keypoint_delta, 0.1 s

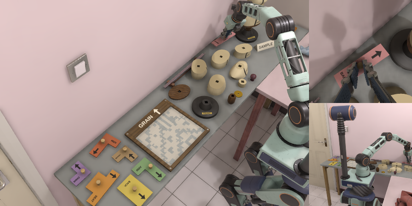R 420 1219 1486, -14 92 35, 93 1 36, 15. Base. Camera 1284, 0 78 62, 100 0 0

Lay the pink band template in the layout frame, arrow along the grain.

R497463478511500502481500494
